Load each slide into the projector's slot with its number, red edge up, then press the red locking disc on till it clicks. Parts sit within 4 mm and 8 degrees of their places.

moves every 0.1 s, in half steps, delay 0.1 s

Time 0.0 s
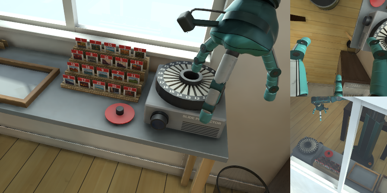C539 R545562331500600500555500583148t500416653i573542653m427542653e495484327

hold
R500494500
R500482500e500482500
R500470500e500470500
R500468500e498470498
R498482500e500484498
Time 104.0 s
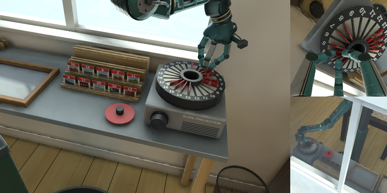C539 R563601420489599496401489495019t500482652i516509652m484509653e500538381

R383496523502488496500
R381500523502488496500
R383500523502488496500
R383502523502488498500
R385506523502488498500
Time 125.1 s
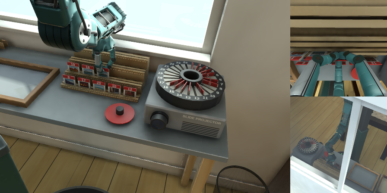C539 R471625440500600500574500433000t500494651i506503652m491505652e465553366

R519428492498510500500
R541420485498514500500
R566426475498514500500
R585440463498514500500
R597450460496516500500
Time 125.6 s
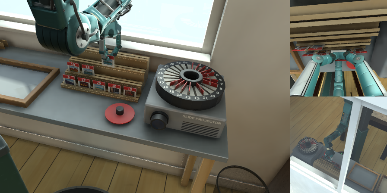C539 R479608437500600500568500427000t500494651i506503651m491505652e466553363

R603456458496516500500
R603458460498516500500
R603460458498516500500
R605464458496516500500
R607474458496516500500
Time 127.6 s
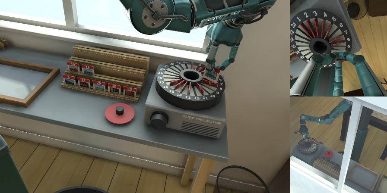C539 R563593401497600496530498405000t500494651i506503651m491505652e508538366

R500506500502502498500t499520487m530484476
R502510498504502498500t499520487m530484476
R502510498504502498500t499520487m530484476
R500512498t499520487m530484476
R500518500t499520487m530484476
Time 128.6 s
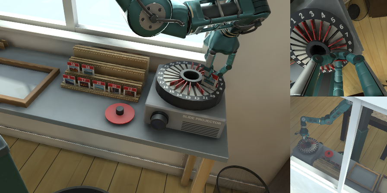C539 R563600402498600499529500404000t500494651i506503651m491505652e507539365

R502522498m530485476
R502518498t499520487m530485475
Rt499520487m530485475
R500502500t499520487m530485475
Rm530485476
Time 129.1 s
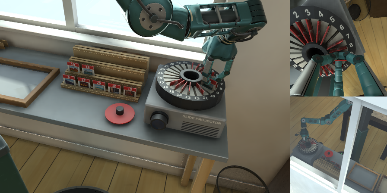C539 R563605401498600499529500404000t500494651i506503651m491505652e507539365

Rt499520488m530485476
Rt500510495i485491490m517492490
Rt500500499i499500500m501500500
Rt500499500i501500500m499500500
Rt500499499i501501499m499500499
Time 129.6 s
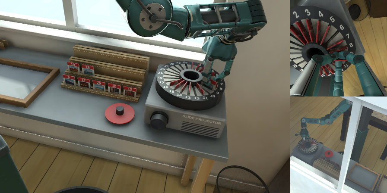C539 R563605401498600499529500404001t500493652i506504652m490506652e507539365

Rt500499499i501501499m500500499
Rt500498499i502501499m499501499
Rt500492501i507504501m494503500
Rt500491501i508505501m493504500
Rm496502500
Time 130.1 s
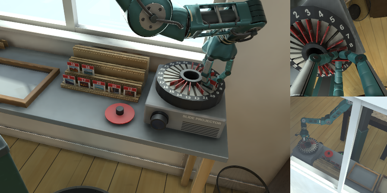C539 R563605401498600499529500404009t500488651i510506651m487508652e507539365

Ri503502500m500500501
R498492500m502499500
R494478502
R473470510500496500500
R438474525500490500500
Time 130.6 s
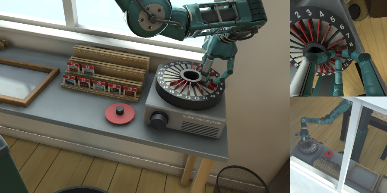C539 R563603401498600499529500404020t500482652i516509652m484509652e506540365

R408484535500486500500
R395494540500486500500
R391500541500486500500
R391502541500486500500
R393500540500486500500
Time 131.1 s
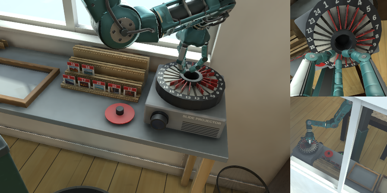C539 R541599410499600499539500408020t500482652i516509652m484509652e490548365

R395500540500486502500
R395502540500486502500
R395506540500486500500
R393510540502486500500
R393516540502486502500
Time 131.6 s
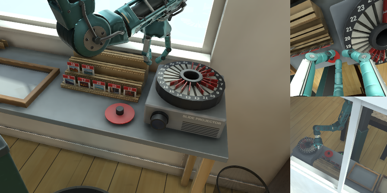C539 R514599421500600499550499414020t500482652i516509652m484509652e475552362

R395520540500486502500
R397524540500486500500
R397528540502484500500
R397528540502484502500
R397528538502486502500
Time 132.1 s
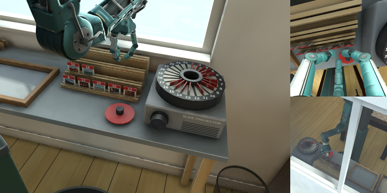C539 R486605431501600499561499421020t500482652i516509652m484509652e466554360

R397528538502486502500
R403530538502486502500
R412536535502488502500
R436546527502490500500
R461556517500492500500
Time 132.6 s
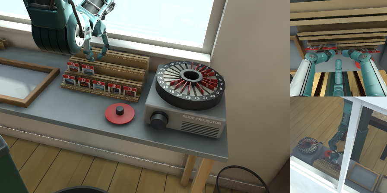C539 R461613441500600499571499429020t500482652i516509652m484509652e463553364

R485554507500494502500
R496546502
R502532500
R500514500502500500500
hold
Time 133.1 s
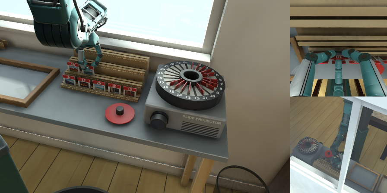C539 R456625443500600499574499432020t500482652i516509652m484509652e462552368

R500500500
hold
Rt500504500i496498500m504498500
hold
Rt500504500i496498500m504498500
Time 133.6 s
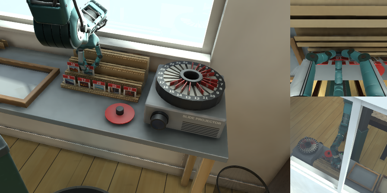C539 R456625443500600500574500432016t500484652i515508652m486508652e462552367

Rt500504500i496498500m504498500
Rt500504500i496498500m504498500
Rt500504500i496498500m504498500
Rt500504500i496497500m501500500
Rt500499500i495497499
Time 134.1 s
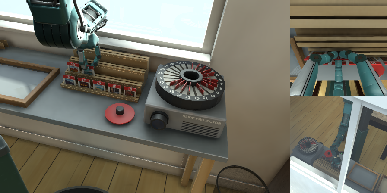C539 R456625443500600500574500432006t500489652i510506653m490506653e462552367

Ri495497499m500500499
Rt500505498i494496496m508495496
Rt500515493i483490488m520489488
Rt500522487i474485478m529483478
R500490500t500522485i473484476m530483475
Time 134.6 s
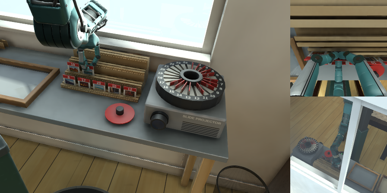C539 R456625443500600500574500433000t500492651i506503652m491505652e462552367

R500476500t500521486m530483476
R502462500504488500500
R504452498506466500500
R513448493508448499500
R525448490510440497500
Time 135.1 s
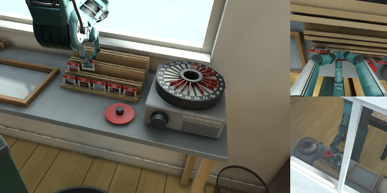C539 R456617443501600503583501445000t500493651i505503651m491505652e463553366

R535454485514436495500
R543462481515436493500
R548472476517438489500
R552480476519438485500
R552484476521440480500
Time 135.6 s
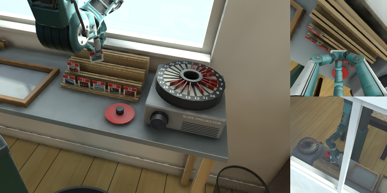C539 R466607439502598518600498498000t500493651i505503651m491505652e465553365

R550484476522444474500
R550486476524446470500
R548486476525448466500
R546486476523452462500
R546486476521454458500
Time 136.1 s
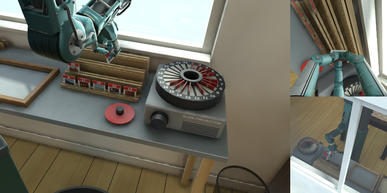C539 R480603433511590542586470541000t500493651i505503651m491505652e464554357

R546486478515454455500
R548486478506454451500
R549484480498454450500
R551484480492456450500
R551484480486456453500
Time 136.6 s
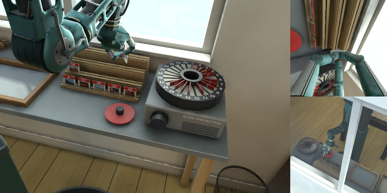C539 R492598427525579556544439566000t500493651i505503651m491505652e460554348

R551482480480456453500
R551482480477456456500
R553484480471456458500
R553486482465456465500
R553488484460456473500
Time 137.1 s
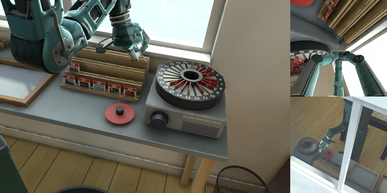C539 R506594422533579552490449585000t500493651i505503651m491505652e460554347

R551490484456456481500
R551494484453454490500
R551496484454452496500
R551498484456452501500
R551500482458448507500
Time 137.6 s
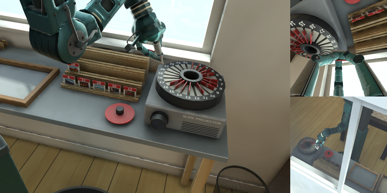C539 R519593417524592531449485585000t500493651i505503651m491505652e465554357

R553502480463446511500
R553502480467446513500
R547502482473448514500
R539502487481458514500
R527500490489470509500
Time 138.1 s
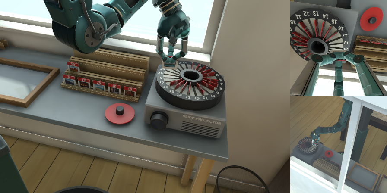C539 R531593411504600509417499555000t500493651i505503651m491505652e473552366

R515500493494484504500
hold
R500500500498498500500
hold
hold
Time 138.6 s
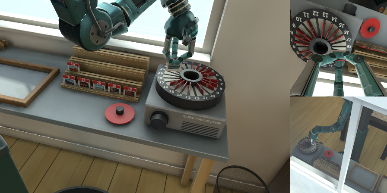C539 R534594410500600505411498546000t500493651i505503651m491505652e476551367

R498504500500500498500
R494506500
R494508500498500496500
R494510500
R496516500498498498500
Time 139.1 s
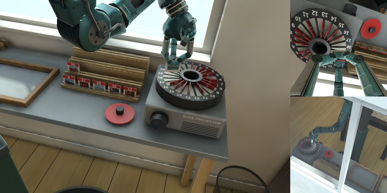C539 R533595410502600504411500546000t500493651i505503651m491505652e475551367

R498520500
R502522500
R506522500
R506520500
R502520500
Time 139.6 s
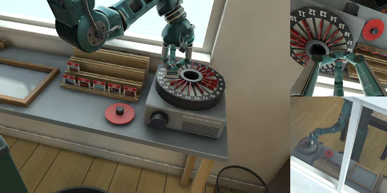C539 R534600410502600503411500545000t500493651i505503651m491505652e475552366

R500524500
R498530500
R498530500
R498524500
R500512500
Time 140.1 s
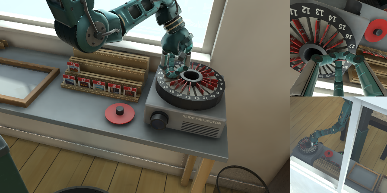C539 R534607410502600503411500545000t500493651i505503651m491505652e474552366

R500504500
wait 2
Rt500518488i476486480m526485479
Rt500506495i489494491m514492490
Rt500493500i504503499m499501498
Rt500489502i510506501m493504500
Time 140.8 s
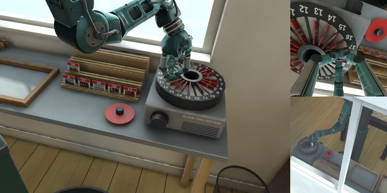C539 R533608410502600503411501545000t500492650i506503651m491505652e474552366

Rt500488503i511507502m493504501
Rt500493502i510506503m494504502
Rt500498500i503502501m498501501
Rt500501500
R500492500
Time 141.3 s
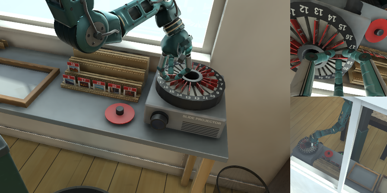C539 R534608410502600503411501545022t500481652i516509652m483510653e474552366

R500476500
R485462507500496500500
R455456517500490500500i499500500
R426466528498482500500
R404482535498478500500
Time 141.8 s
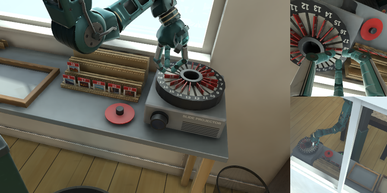C539 R528600412502600503409501541021t500482653i516509652m484509653e473552365

R395498540498476502500
R393508540498476502500
R395512540500476502500
R395516540500476502500
R395520540500476502500
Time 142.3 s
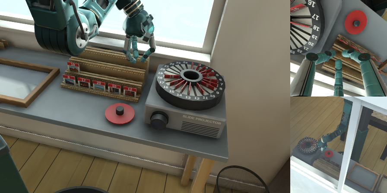C539 R501600423502600502402502521020t500482653i516509652m484509653e465553363

R395522542498476502500
R395522542498476504500
R395522542500476504500
R395522542500476502500
R397522540500476502500
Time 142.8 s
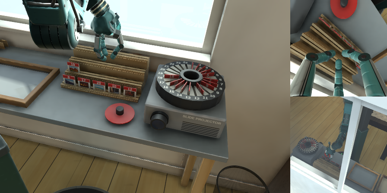C539 R474606433501600501400501499020t500482653i516509652m484509653e460553366

R395522540500476502500
R397522540500476502500
R401524540500478502500
R412532535498480502500
R434542525498482502500
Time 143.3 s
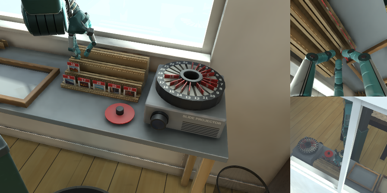C539 R448612444500600501402501479020t500482653i516509652m484509653e452550376

R461552515500486502500
R484552505502490502500
R496546502
R500532500
R500514500500500500500
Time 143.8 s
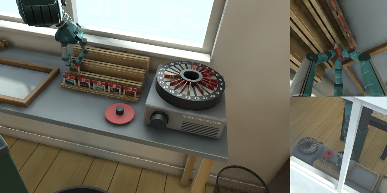C539 R440624447500600500405500469020t500482653i516509652m484509653e447547383

hold
hold
hold
Rt500505500i496498500m505497500
R502500500
Rt500505500i496497500m505497500
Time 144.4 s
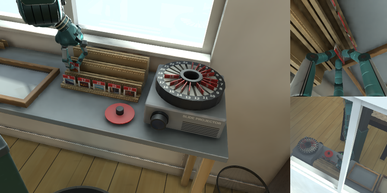C539 R440625447500600500405500469018t500483653i515509653m485509653e447546383

Rt500505500i495497500m505497500
Rt500505500m505497500
Rt500505500i495497500m505497500
Rt500500499i500500499m506497499
Rt500509495i487493492m512493492
